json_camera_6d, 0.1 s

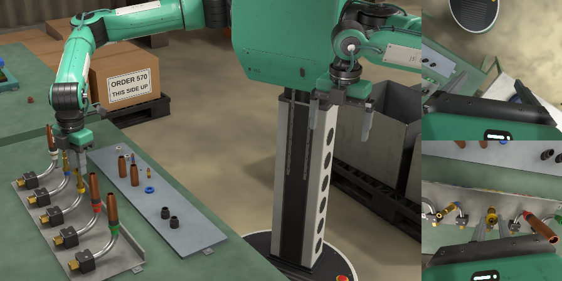R -357 75 1438, 1 88 47, 78 28 -56, 26. L 291 -26 1217, 1 88 47, 85 24 -46, 110. Base. Camera 884, -1 -88 -47
{"right": {"position": [-0.357, 0.075, 1.438], "rotation": [0.624, -0.371, 0.688, 0.781, 0.282, -0.557], "gripper": 0.026}, "left": {"position": [0.291, -0.026, 1.217], "rotation": [0.522, -0.407, 0.749, 0.853, 0.239, -0.465], "gripper": 0.110}, "base": [0.000, 0.000, 0.000]}

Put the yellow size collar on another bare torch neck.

{"right": {"position": [-0.357, 0.079, 1.442], "rotation": [0.624, -0.371, 0.688, 0.781, 0.282, -0.557], "gripper": 0.000}, "left": {"position": [0.291, -0.026, 1.217], "rotation": [0.522, -0.407, 0.749, 0.853, 0.238, -0.465], "gripper": 0.110}, "base": [0.000, 0.000, 0.000]}
